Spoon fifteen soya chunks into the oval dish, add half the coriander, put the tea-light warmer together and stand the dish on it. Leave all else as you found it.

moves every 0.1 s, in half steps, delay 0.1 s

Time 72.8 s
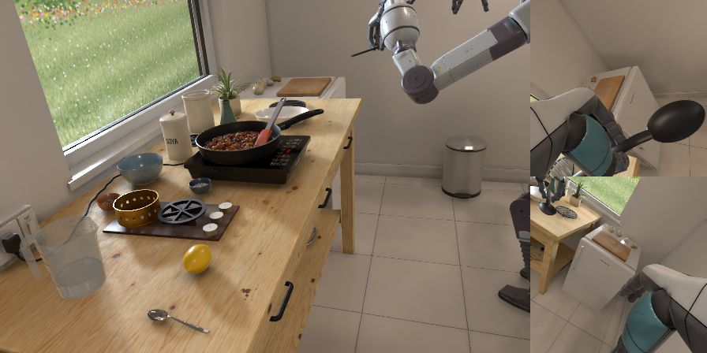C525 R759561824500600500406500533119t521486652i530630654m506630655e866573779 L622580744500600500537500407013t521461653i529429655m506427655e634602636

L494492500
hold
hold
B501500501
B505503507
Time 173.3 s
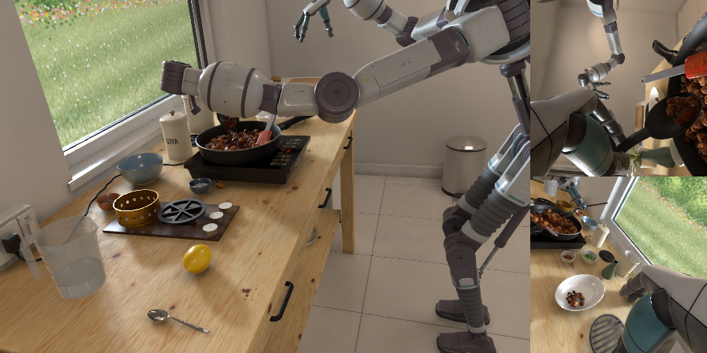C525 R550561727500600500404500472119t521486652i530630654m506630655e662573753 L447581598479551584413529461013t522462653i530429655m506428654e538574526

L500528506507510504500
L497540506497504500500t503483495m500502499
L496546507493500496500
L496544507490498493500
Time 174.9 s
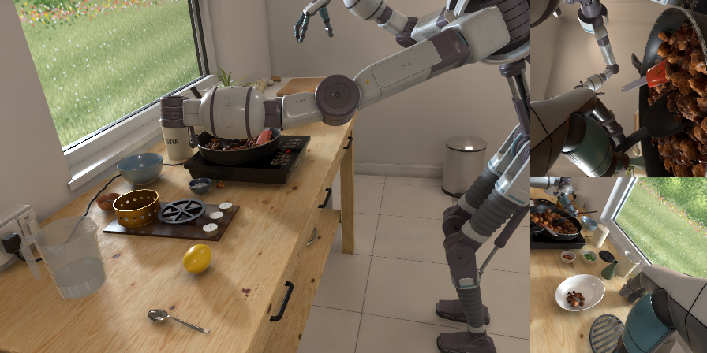C525 R550561727500600500404500472119t521486652i530630654m506630655e662573753 L448599586482550585412530464013t522462653i530429655m506428654e540579520

L506504458500498500500
L505502459497498500500
L505504456
L506502460
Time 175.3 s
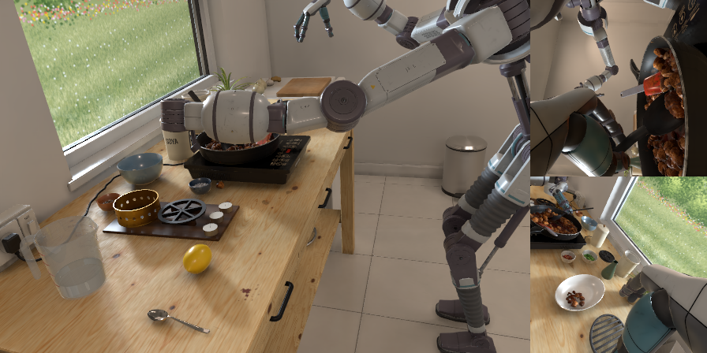C525 R550561727500600500404500472119t521486652i530630654m506630655e662573753 L449600577481551584413530462013t523461653i530428655m506428654e542581514

L503502475
hold
hold
hold
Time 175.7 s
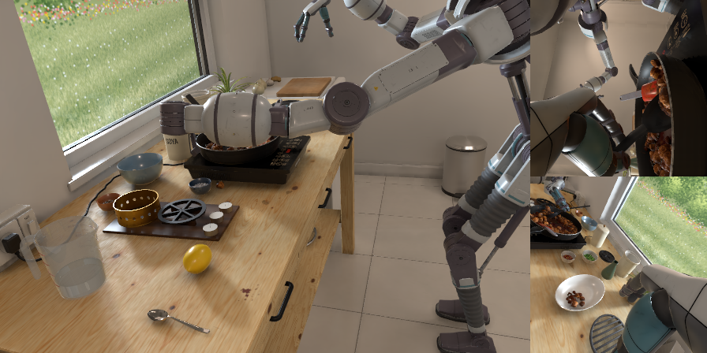C525 R550561727500600500404500472119t521486652i530630654m506630655e662573753 L449601572481551584413530462013t523461653i530428655m506428654e543581513

Lt501484495m500501500
hold
hold
L500500500499500501500
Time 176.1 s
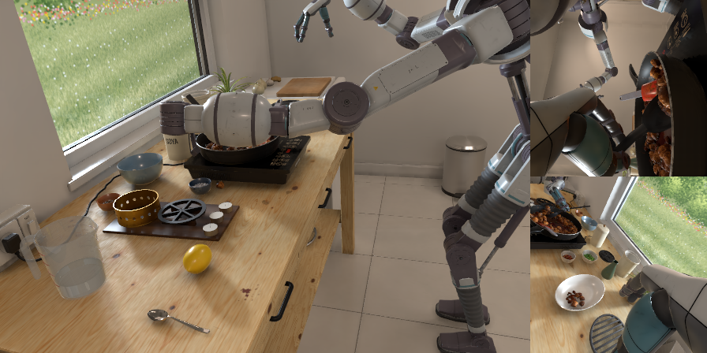C525 R550561727500600500404500472119t521486652i530630654m506630655e662573753 L449601573481551584413530462013t523461653i530428655m506428654e543581513

L500502500496498501500
L500506500489496500500
L497510503482496498500
L496510507479494498500t500484495i500515494
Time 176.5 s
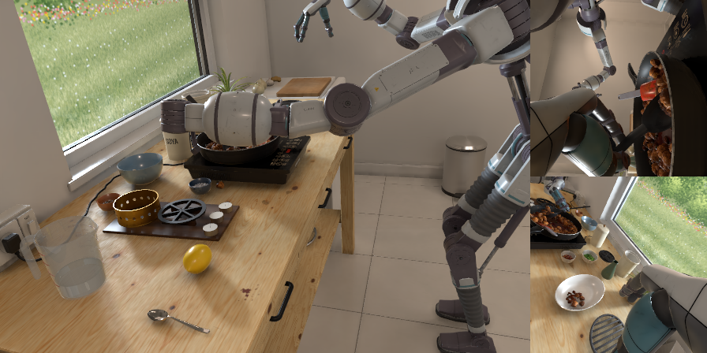C525 R550561727500600500404500472119t521486652i530630654m506630655e662573753 L449602573480556580413528459013t523461653i530428655m506428654e543581511

L496510510476494498500
L497512511476494498500
L496510510476494498500
L496512510475494500500
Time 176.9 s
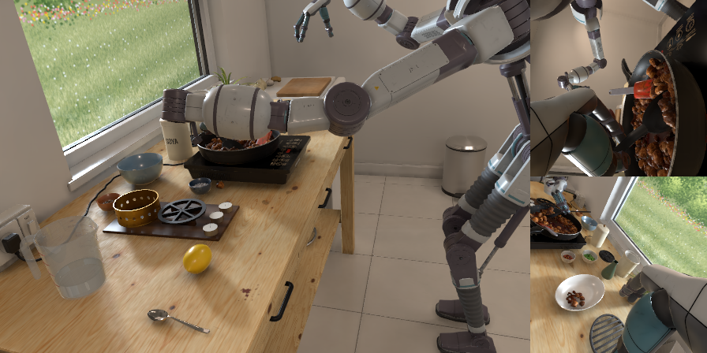C525 R550561727500600500404500472119t521486652i530630654m506630655e662573753 L448605574477569569416522451013t523461653i531428655m506428654e543581511

L497508508475494500500
L497506508473494498500e496484496
L497506506472494500500
L498506507472496500500
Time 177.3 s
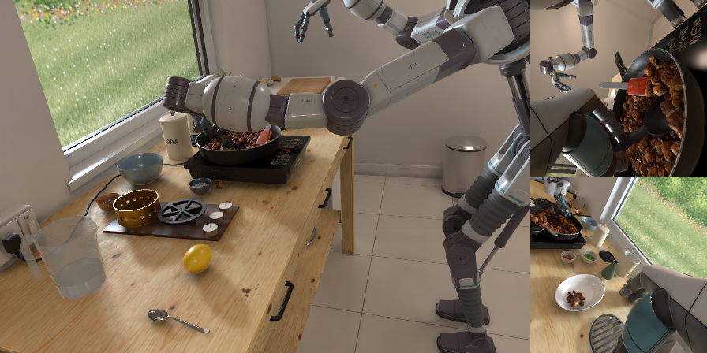C525 R550561727500600500404500472119t521486652i530630654m506630655e662573753 L447607576475581553419512443013t522461653i531428655m506427655e542578510

L497508508472496500500
L497506508473496498500
L497502511472496497500
L496490515473498495500
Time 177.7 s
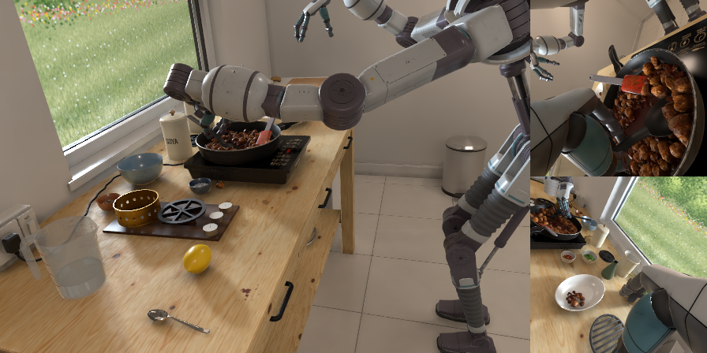C525 R550561727500600500404500472119t521486652i530630654m506630655e662573753 L447609576474590536420501439013t522461653i531428655m506427655e540574514

L494478523475498494500
L495474527475498491500
L494472528475500488500
L492468532476500484500t502485496m500504499
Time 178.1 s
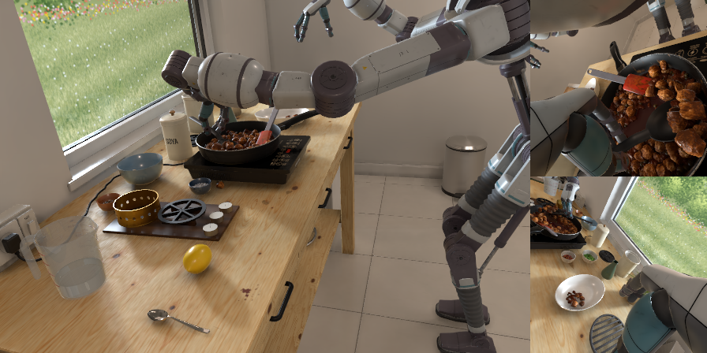C525 R550561727500600500404500472119t521486652i530630654m506630655e662573753 L446606580479596518421494439013t521461653i531428655m506426655e535565525

L492468532480498483500
L494470528485494484500
L498474516489488489500
L501478504492478494500
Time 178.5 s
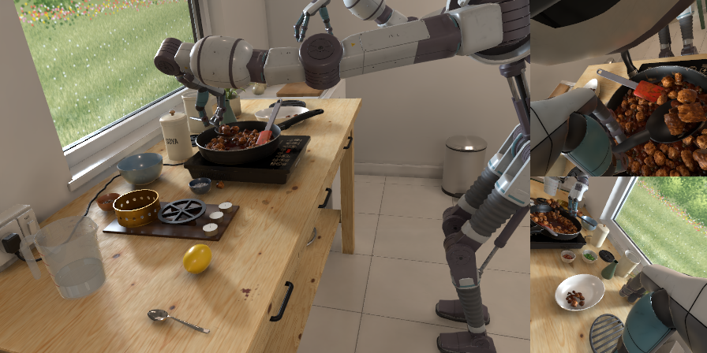C525 R549561728500600500404500472119t521486652i530630654m506630655e662573753 L445600586490599506422496437013t521461653i531429654m506427655e532550543

L504486493494472497500
L506490489501468499500
L506490489504466499500
L506492489503466500500
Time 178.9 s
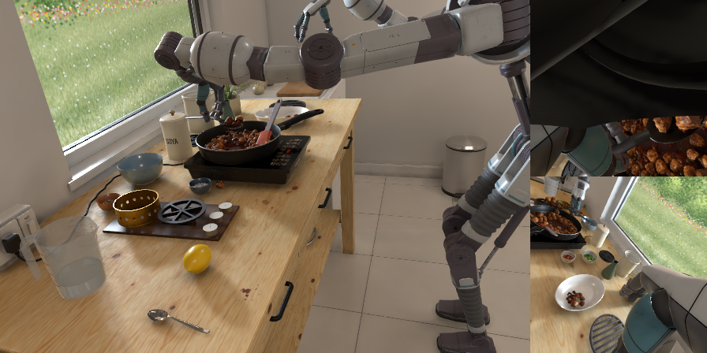C525 R550561727500600500404500472119t521486652i530630654m506630655e662573753 L446597584491600502437496423013t521461653i531429654m506427655e534558532

L507490490503468500500e514534437
L509490489504468499500e515530438
L507488487504466499500t504484495i498513495m500504498
L507490487504466499500
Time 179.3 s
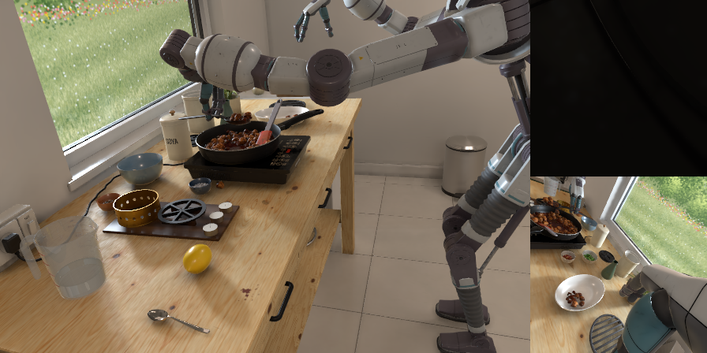C525 R550561728500600500404500472119t521486652i530630654m506630655e662573753 L447594583491600501457497410013t521461653i531429654m506427655e536565519

L506490489504466499500
L506490489504468499500
L507490490503468500500
L507490490503468500500
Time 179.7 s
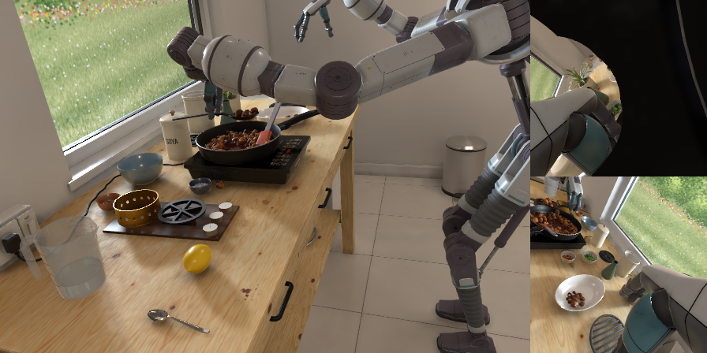C525 R549561727500600500404500472119t521486652i530630654m506630655e662573753 L449592580492600501480499402013t521461653i529429654m506427654e540570509

L507490490501466499500
L506490489501466499500
L506490489503468500500
L504490490504468499500
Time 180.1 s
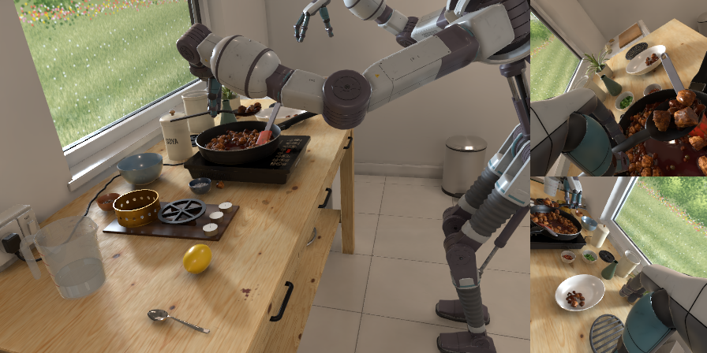C525 R550561727500600500404500472119t521486652i530630654m506630655e662573753 L450590578492600499505500400013t521461653i529429654m506427654e544574501

L504492490503472500500e515506463
L504492493503476500500
L504494496503484500500
hold
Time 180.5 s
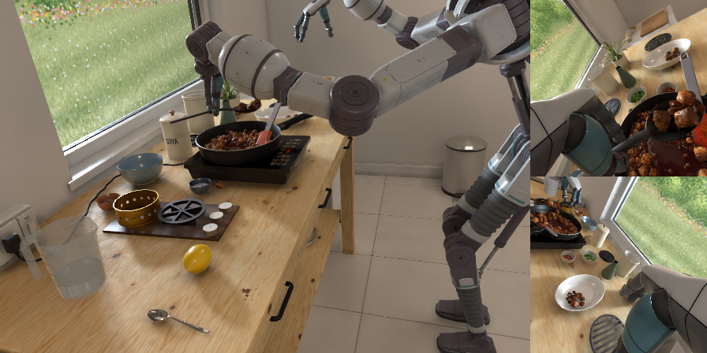C525 R550561727500600500404500472119t521486652i530630654m506630655e662573753 L451589576492600500524502403013t521461653i529429654m506427654e546575495

hold
hold
L500500500
hold
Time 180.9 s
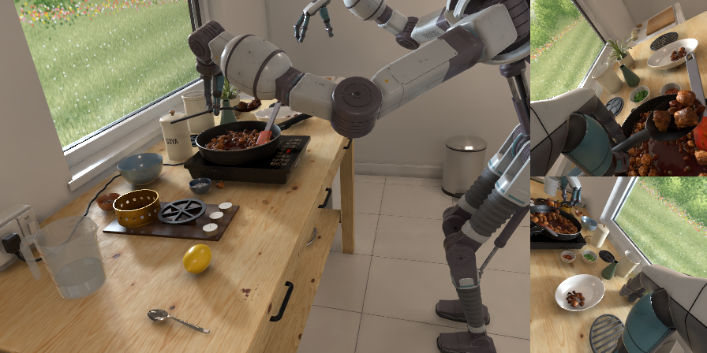C525 R549561727500600500404500472119t521486652i530630654m506630655e662573753 L451588576492600500525502403013t521461653i529429654m506427654e546575495

hold
hold
hold
hold
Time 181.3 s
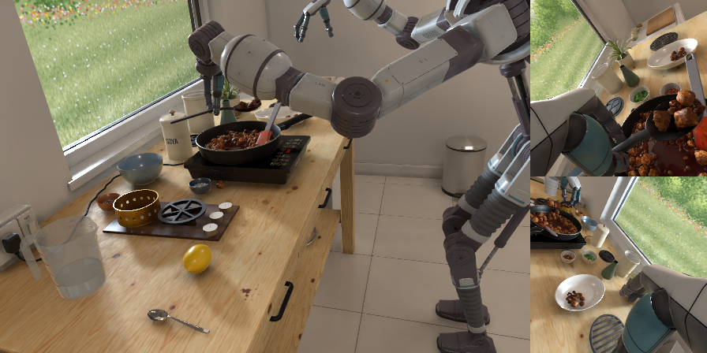C525 R550561727500600500404500472119t521486652i530630654m506630655e662573753 L451588576492600500525502403013t521461653i529429654m506427654e546575495

hold
hold
hold
hold
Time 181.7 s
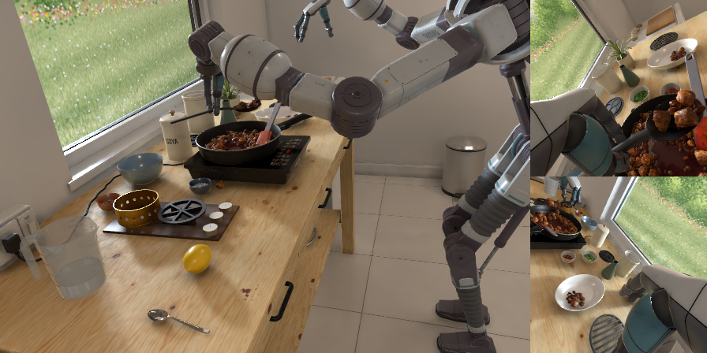C525 R550561727500600500404500472119t521486652i530630654m506630655e662573753 L451588576492600500525502403013t521461653i529429654m506427654e546575495

hold
hold
hold
hold
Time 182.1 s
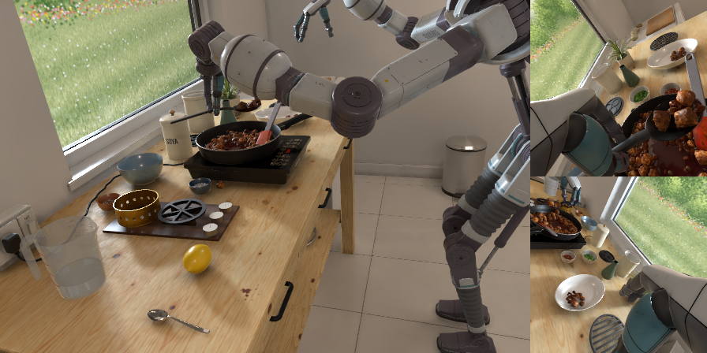C525 R550561727500600500404500472119t521486652i530630654m506630655e662573753 L451588576492600500525502403013t521461653i529429654m506427654e546575495

hold
hold
hold
hold
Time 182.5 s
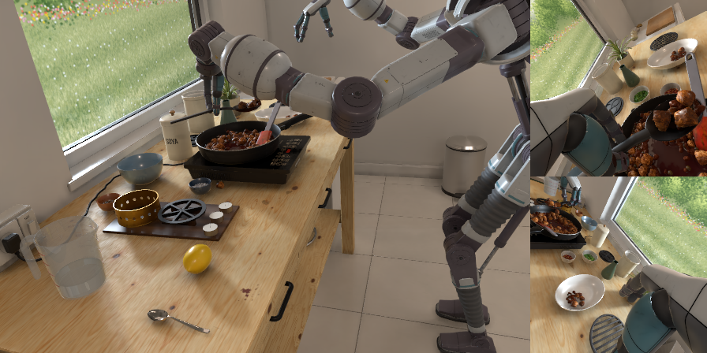C525 R550561727500600500404500472119t521486652i530630654m506630655e662573753 L451588576492600500525502403013t521461653i529429654m506427654e546575495

hold
hold
hold
L504500521499498499500
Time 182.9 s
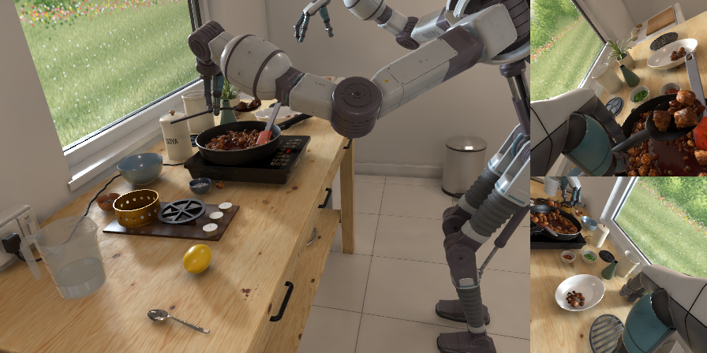C525 R550561727500600500404500472119t521486652i530630654m506630655e662573753 L451588576492600500525502403013t521461653i529429654m506427654e546575495

L506500547500496500500
L510500571501494499500
L512502581503494500500
L513502588503494500500
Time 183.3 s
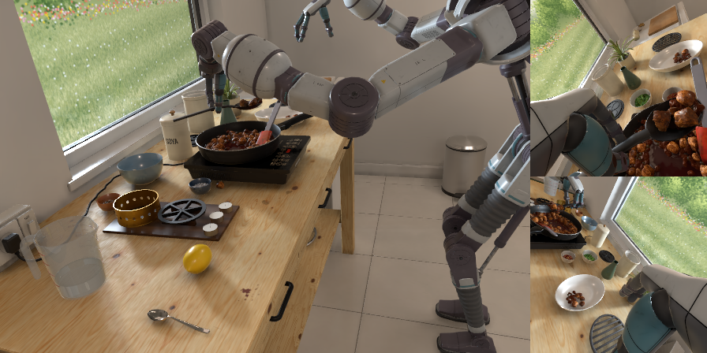C525 R550561727500600500404500472119t521486652i530630654m506630655e662573753 L452589586493600500528502404013t521461653i529429654m506427654e545577501

L513502591501494501500
L514500592501492501500
L514500592503492500500
L513502591503492500500
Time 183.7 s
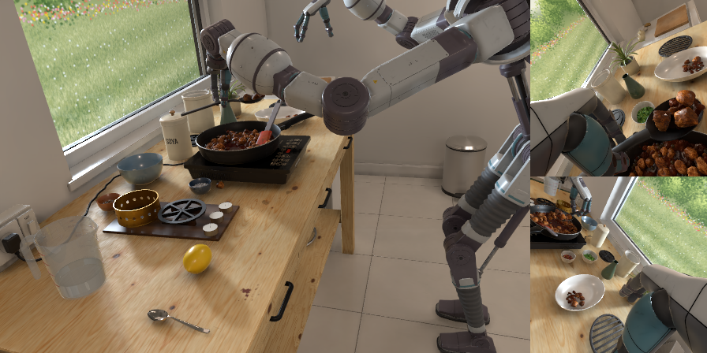C525 R550561727500600500404500472119t521486652i530630654m506630655e662573753 L455589605493600501533504406013t521461653i529429654m506428654e542578512

L511502592503494500500e489500552
L514502592501494501500e489498552
L513502591501494501500e491500554
L514510589503492500500e495506555
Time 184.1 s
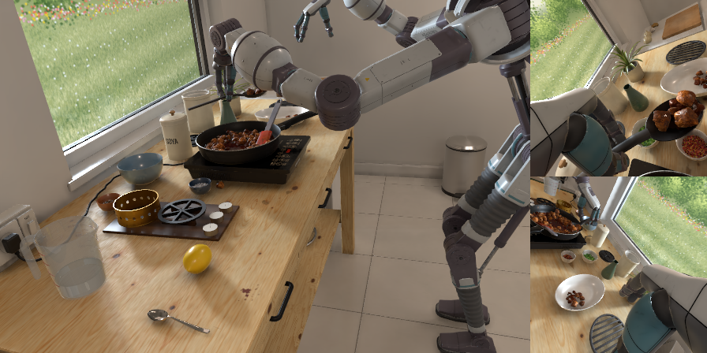C525 R549561727500600500404500472119t521486652i530630654m506630655e662573753 L458590625493600502538505407013t521461653i529429654m506427654e540578524

L513512588504492501500
L513518585504494501500
L513528582501494501500
L512536581501494501500
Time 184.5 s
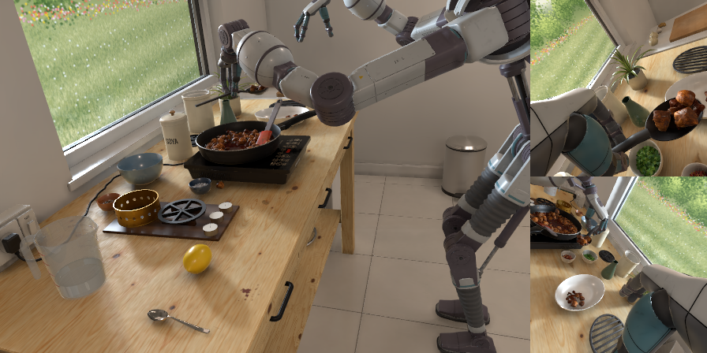C525 R550561727500600500404500472119t521486652i530630654m506630655e662573753 L460593643493600503542506410013t521461653i529429654m506427654e539580536

L512540578501494501500
L512548575503494500500
L512552572503494500500
L512554567501494501500
